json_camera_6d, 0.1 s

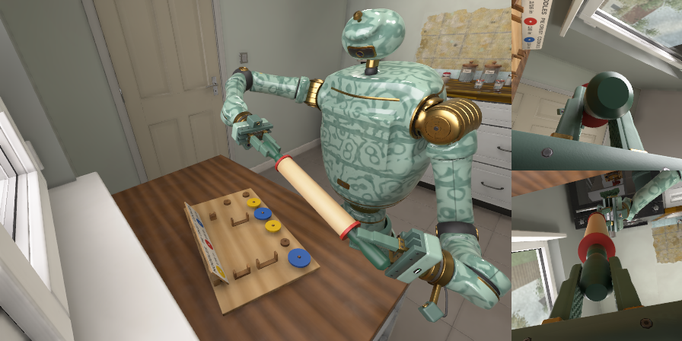R 41 -55 655, 53 63 -57, 83 -25 50, 28. L 205 136 481, -93 -31 19, 9 -71 -70, 25. Base. Camera 520, -5 -88 -48
{"right": {"position": [0.041, -0.055, 0.655], "rotation": [-0.172, 0.738, 0.652, 0.829, -0.249, 0.501], "gripper": 0.028}, "left": {"position": [0.205, 0.136, 0.481], "rotation": [-0.348, 0.633, -0.692, 0.092, -0.711, -0.697], "gripper": 0.025}, "base": [0.000, 0.000, 0.000]}

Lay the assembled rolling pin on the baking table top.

{"right": {"position": [0.042, -0.055, 0.654], "rotation": [0.231, 0.545, 0.806, 0.811, -0.565, 0.149], "gripper": 0.000}, "left": {"position": [0.205, 0.134, 0.481], "rotation": [-0.354, 0.637, -0.685, 0.103, -0.702, -0.705], "gripper": 0.001}, "base": [0.000, 0.000, 0.000]}
